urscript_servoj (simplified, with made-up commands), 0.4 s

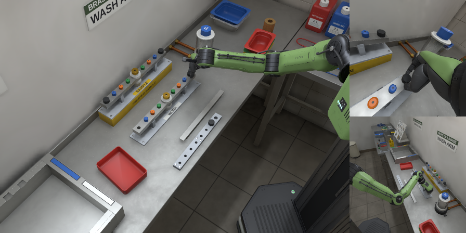R joints 17 39 81 -91 96, 492 -545 77, 21 -4 -98, -20 -98 0, 14, tips 8 26 123, 16 65 125, 7 44 63, -10 43 55. Torso joints 776. Base. Camera 736 567 1183, -10 -61 -79, -99 14 1
servoj([0.3011, 0.6866, 1.4136, -1.5954, 1.6716])
rq_move(218)
set_thumb([0.008, 0.026, 0.123])
set_index([0.016, 0.065, 0.125])
set_middle([0.007, 0.044, 0.063])
set_ring([-0.010, 0.043, 0.055])
set_torso([0.776])
set_base([0.000, 0.000, 0.0000])

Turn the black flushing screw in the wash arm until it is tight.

servoj([0.3009, 0.6871, 1.4136, -1.5976, 1.6745])
rq_move(207)
set_thumb([0.011, 0.024, 0.123])
set_index([0.016, 0.069, 0.125])
set_middle([0.007, 0.043, 0.067])
set_ring([-0.010, 0.041, 0.058])
set_base([0.000, 0.000, -0.0002])
